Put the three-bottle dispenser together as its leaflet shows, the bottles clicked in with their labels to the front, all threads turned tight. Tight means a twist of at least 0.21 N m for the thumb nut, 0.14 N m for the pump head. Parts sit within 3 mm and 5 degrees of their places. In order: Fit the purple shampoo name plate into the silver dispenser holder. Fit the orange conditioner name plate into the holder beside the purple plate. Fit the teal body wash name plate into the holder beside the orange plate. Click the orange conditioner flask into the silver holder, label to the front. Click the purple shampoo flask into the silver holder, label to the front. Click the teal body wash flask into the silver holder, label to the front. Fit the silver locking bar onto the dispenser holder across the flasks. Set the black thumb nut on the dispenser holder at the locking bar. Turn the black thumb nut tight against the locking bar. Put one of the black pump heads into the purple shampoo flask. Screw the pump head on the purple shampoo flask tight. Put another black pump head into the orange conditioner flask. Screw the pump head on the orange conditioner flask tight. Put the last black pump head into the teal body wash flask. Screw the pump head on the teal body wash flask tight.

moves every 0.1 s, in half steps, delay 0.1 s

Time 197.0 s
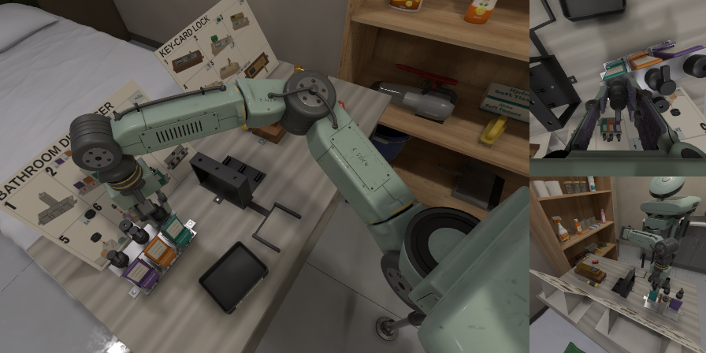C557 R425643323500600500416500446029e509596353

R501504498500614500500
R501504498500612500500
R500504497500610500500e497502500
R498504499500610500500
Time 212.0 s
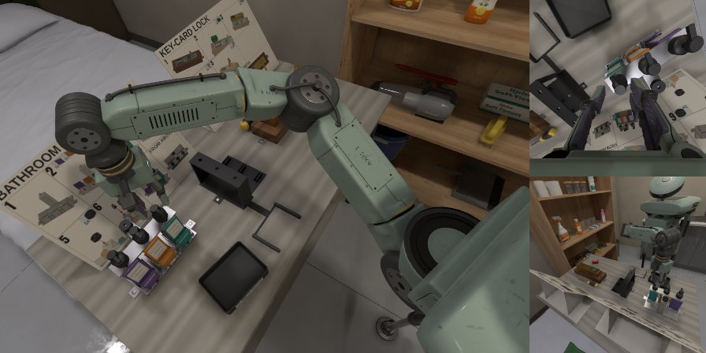C557 R426631324500600500408500460040e510590351

R584488546500500500500
R591500551
R591500551
R580502545
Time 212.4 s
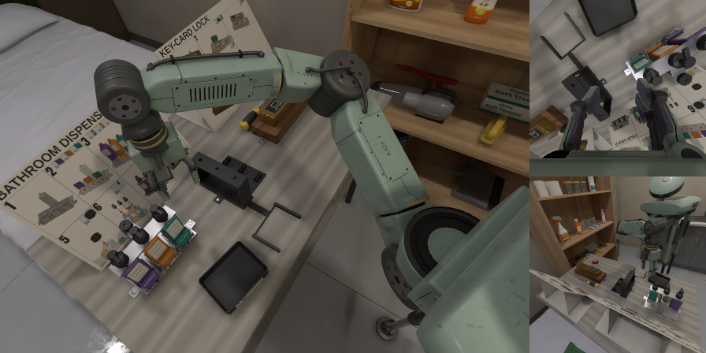C557 R444626333499600500408500460064e526591360

R567502536e568504522
R547502525
R527500515
hold
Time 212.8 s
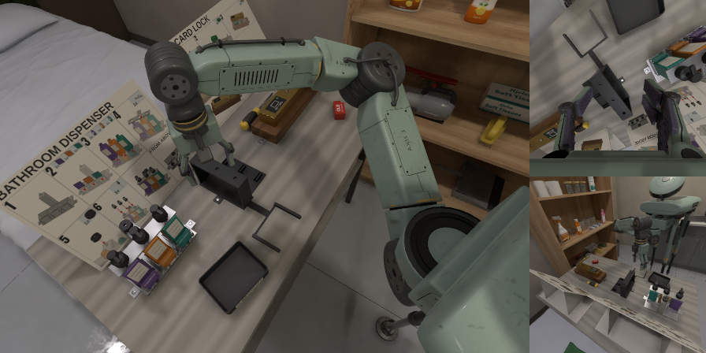C557 R458626341499600500408500460080e541593365

R502500501
hold
hold
hold
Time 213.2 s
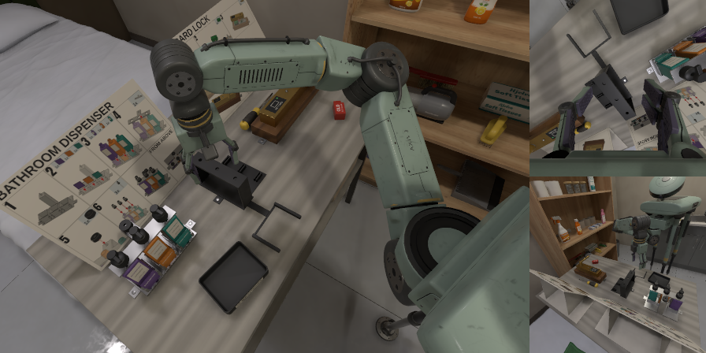C557 R460626342500600500408500460080e542593366

hold
hold
hold
hold
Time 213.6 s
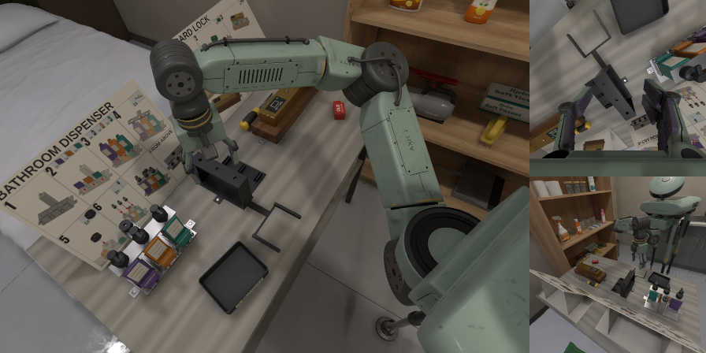C557 R460627342500600500408500460080e542593366

hold
hold
hold
hold
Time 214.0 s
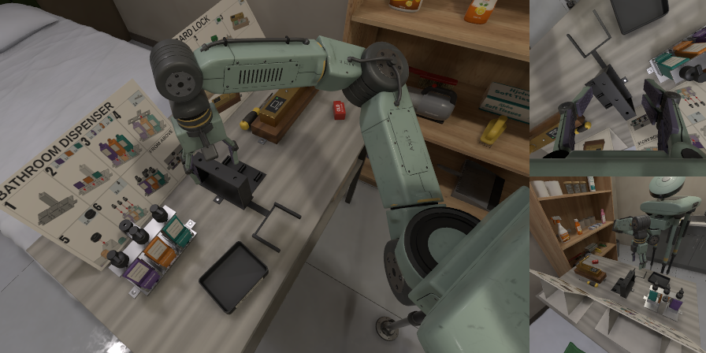C557 R460627342500600500408500460080e542593366

done
